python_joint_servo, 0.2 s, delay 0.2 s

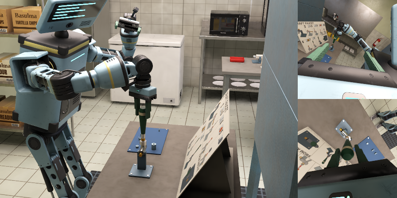R joints 108 46 -82 75 -90 102 147, 548 -353 251, 1 0 -100, -88 47 -1, 45. L joints 68 48 -3 126 -64 67 12, 337 168 506, 21 -97 -12, -94 -23 25, 110. Torso joints 499. Base. Camera 875 -1691 823, -21 92 -35, 98 22 1
right.servo_j([1.884, 0.810, -1.430, 1.317, -1.567, 1.788, 2.569])
right.gripper.move(0.045)
left.servo_j([1.187, 0.837, -0.061, 2.207, -1.110, 1.176, 0.205])
left.gripper.move(0.110)
torso.move(0.499)
base.move(0.000, 0.000, 0.000)

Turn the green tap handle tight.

right.servo_j([1.919, 0.803, -1.414, 1.305, -1.551, 1.826, 2.552])
right.gripper.move(0.060)
left.servo_j([1.186, 0.838, -0.060, 2.207, -1.109, 1.176, 0.205])
